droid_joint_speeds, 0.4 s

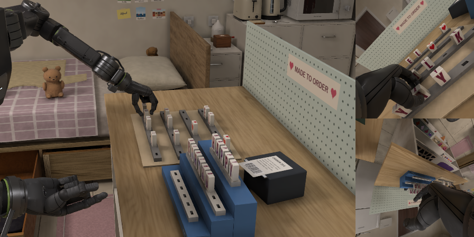R joints 32 101 -64 130 -113 -18 50, 453 -296 225, 94 23 25, 2 70 -71, 29, tips 12 11 104, 12 68 105, 5 37 62, -9 34 56, -18 33 50. L joints 95 103 -127 115 20 -30 73, 402 494 54, 18 6 -98, -94 -27 -19, 22, tips 13 -20 104, 20 -54 106, 5 -56 105, -8 -34 55, -18 -33 50. Torso joints 766. Base. Camera 650 -930 627, -9 92 -38, 99 10 1

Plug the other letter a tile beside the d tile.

[0.00, 0.00, 0.00, 0.00, 0.00, 0.00, 0.00, 0.64, 0.000, 0.000, 0.000, 0.000, 0.000, 0.000, 0.000, 0.000, 0.000, 0.000, 0.000, 0.000, 0.000, 0.000, 0.000, -0.07, -0.02, 0.04, -0.01, -0.05, 0.01, 0.07, 0.89, 0.000, -0.011, 0.000, 0.000, 0.019, 0.000, 0.000, 0.015, 0.000, 0.000, 0.000, 0.000, 0.000, 0.000, 0.000, 0.001, 0.000, 0.000, 0.000]
